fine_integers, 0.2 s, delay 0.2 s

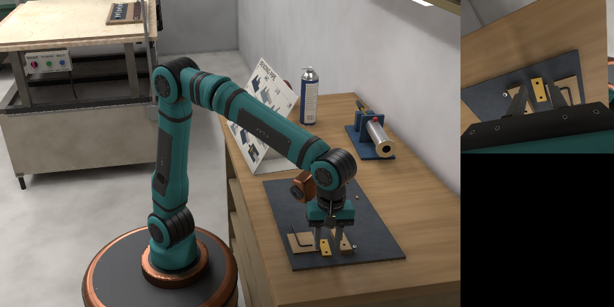R 463 -517 48, 0 0 -100, -99 14 0, 40. Base. Camera 94 -1432 863, 12 86 -49, 99 -15 -3
46264,-51683,4779,-20616,23697,50,4016,0,0,0

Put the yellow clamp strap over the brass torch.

46290,-51614,4276,-20620,23696,47,4016,-2,-2,-3
